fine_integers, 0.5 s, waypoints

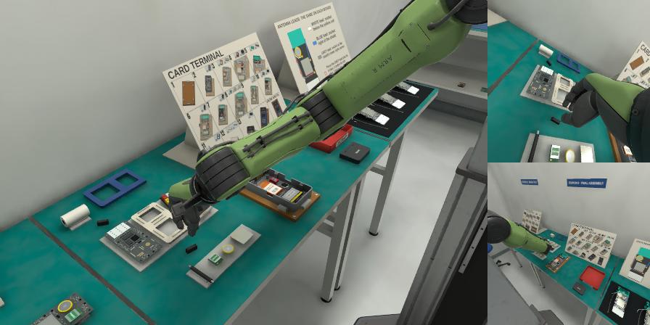R 395 -504 893, 0 -3 -100, -22 -97 3, 14, tips 15 32 125, 24 61 126, 6 61 125, -10 40 66. Base. Camera 758 -57 1443, -63 -52 -57, -64 77 0
39515,-50438,89327,30897,-3497,-9,1385,1461,3229,12480,2381,6096,12557,626,6133,12529,-993,4028,6571,0,0,0

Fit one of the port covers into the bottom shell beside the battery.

39385,-50334,83425,30846,-3501,-28,1386,1469,3240,12481,2417,6161,12530,621,6108,12499,-992,4028,6581,3,0,4
